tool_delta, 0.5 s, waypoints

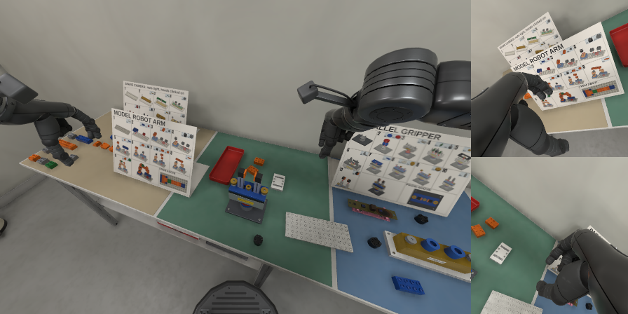R 224 287 319, 0 100 0, 31 0 95, 17, tips 15 24 124, 16 70 126, 7 43 74, -10 41 66, -21 39 60. L -358 257 293, 0 100 0, 0 0 -100, 76, tips 15 -1 124, 24 -92 125, 6 -92 125, -10 -40 66, -22 -39 59. Base. Head 0 45. Camera 1472, 0 71 71, 100 0 0

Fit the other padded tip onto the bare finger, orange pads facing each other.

R379518475500499500499t500500500i500500500m499500500r500500500l500500500 L501500499500500500501t500501500i500499500m500500500r500500499l500500500 B500500500 E500500
